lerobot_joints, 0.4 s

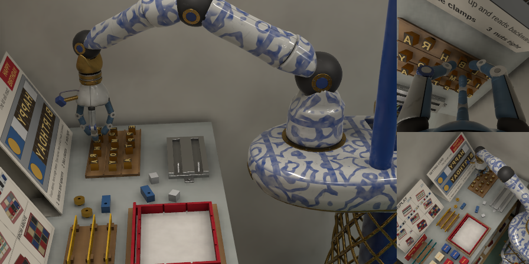R joints 5 54 -22 69 20 61 64, 619 -169 58, 0 0 -100, -4 -100 0, 29, tips 0 -23 147, 19 11 147, -19 11 147. Torso joints 527. Base. Camera 454 1406 851, -6 -89 -46, -100 8 -2
{"j1.pos": 4.9, "j2.pos": 54.1, "j3.pos": -21.8, "j4.pos": 68.7, "j5.pos": 20.1, "j6.pos": 60.9, "j7.pos": 63.8, "grip.pos": 20, "thumb_x.pos": 0.0, "thumb_y.pos": -22.5, "thumb_z.pos": 146.7, "index_x.pos": 19.3, "index_y.pos": 10.9, "index_z.pos": 146.6, "middle_x.pos": -19.3, "middle_y.pos": 10.9, "middle_z.pos": 146.6, "t1.pos": 527.2, "forward.pos": 0.0, "left.pos": 0.0, "turn_left.pos": 0.0}

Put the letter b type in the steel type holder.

{"j1.pos": 5.2, "j2.pos": 55.4, "j3.pos": -21.4, "j4.pos": 69.2, "j5.pos": 20.5, "j6.pos": 59.0, "j7.pos": 63.4, "grip.pos": 20, "thumb_x.pos": 0.0, "thumb_y.pos": -22.6, "thumb_z.pos": 146.7, "index_x.pos": 18.9, "index_y.pos": 11.4, "index_z.pos": 146.6, "middle_x.pos": -18.8, "middle_y.pos": 11.4, "middle_z.pos": 146.6, "t1.pos": 527.2, "forward.pos": 0.0, "left.pos": 0.0, "turn_left.pos": 0.0}
